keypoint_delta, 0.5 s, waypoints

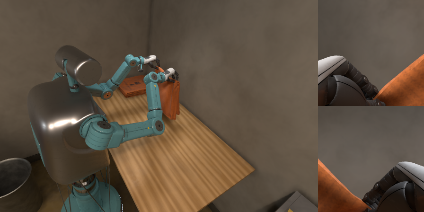R 157 559 1070, 54 71 45, 55 -71 44, 2, tips 11 32 124, 22 47 125, 4 51 128. L 49 560 1249, 60 71 37, -61 70 -37, 1, tips 19 -34 125, 22 -51 126, 5 -48 126. Base. Camera 1788, 6 59 80, 100 -10 0

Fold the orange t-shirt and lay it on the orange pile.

R500500501503497502498503498t509540481i495475486m502484490 L499501501503496502497502499t501459480i496528485m500514491 B519610502
